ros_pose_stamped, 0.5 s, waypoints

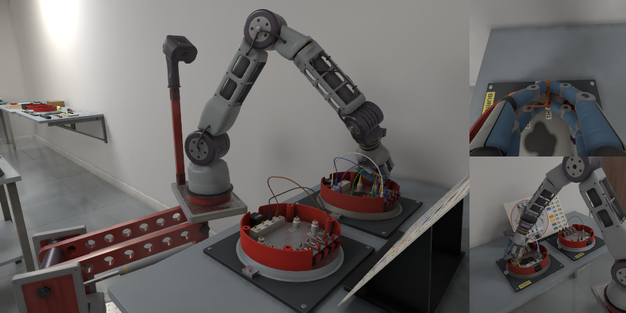R 794 -315 73, 55 23 -80, 38 -93 -1, 0, tips 19 -6 145, 18 8 146, -18 11 146, -18 -13 147. Base. Camera 23 -1037 414, 34 90 -27, 93 -36 -2
pose: {position: {x: 0.7941, y: -0.3153, z: 0.0725}, orientation: {x: -0.932, y: -0.182, z: -0.306, w: 0.066}}
gripper: {position: 0.0000}
thumb: {thumb_x: 0.0193, thumb_y: -0.0065, thumb_z: 0.1451}
index: {index_x: 0.0184, index_y: 0.0077, index_z: 0.1460}
middle: {middle_x: -0.0184, middle_y: 0.0108, middle_z: 0.1464}
ring: {ring_x: -0.0184, ring_y: -0.0126, ring_z: 0.1466}
base: {forward: 0.0000, left: 0.0000, turn_left: 0.000}

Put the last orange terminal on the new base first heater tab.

pose: {position: {x: 0.7970, y: -0.3145, z: 0.0699}, orientation: {x: -0.932, y: -0.181, z: -0.307, w: 0.064}}
thumb: {thumb_x: 0.0182, thumb_y: 0.0326, thumb_z: 0.1137}
index: {index_x: 0.0184, index_y: -0.0438, index_z: 0.0951}
middle: {middle_x: -0.0184, middle_y: 0.0108, middle_z: 0.1484}
ring: {ring_x: -0.0184, ring_y: -0.0076, ring_z: 0.1466}
